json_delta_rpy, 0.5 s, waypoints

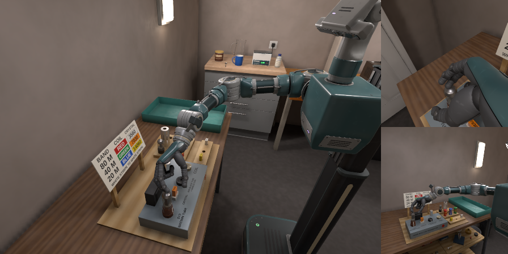R 527 316 186, -38 61 -70, 85 53 0, 40, tips 15 19 124, 24 74 126, 7 75 126, -10 40 66, -21 39 59. Base. Camera 397 721 668, 17 -83 -54, -98 -20 0

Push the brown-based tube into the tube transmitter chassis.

{"arm": {"position": {"x": -1.9, "y": -2.2, "z": -25.6}, "thumb": {"thumb_x": 0.1, "thumb_y": 0.1, "thumb_z": 0.0}, "index": {"index_x": 0.0, "index_y": 0.1, "index_z": 0.0}, "middle": {"middle_x": -1.0, "middle_y": -0.1, "middle_z": -0.1}, "ring": {"ring_x": -0.1, "ring_y": -0.1, "ring_z": -0.1}, "little": {"little_x": 0.3, "little_y": 0.1, "little_z": 0.1}}, "base": {"forward": -0.1, "left": 0.0, "turn_left": 0.0}}
